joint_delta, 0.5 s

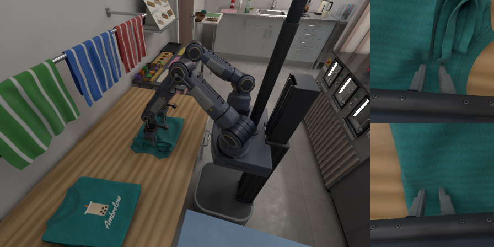R joints -22 65 -13 83 -12 39 21, 522 -60 839, -1 1 -100, -7 100 1, 24. L joints -28 64 -36 91 22 35 -6, 512 143 840, 1 0 -100, -6 100 0, 24. Torso joints 580. Base. Camera 138 738 1650, 20 -69 -69, -96 -28 0

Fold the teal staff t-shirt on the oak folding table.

R503512523485458479419501 L481487481568543474579499 B500500500
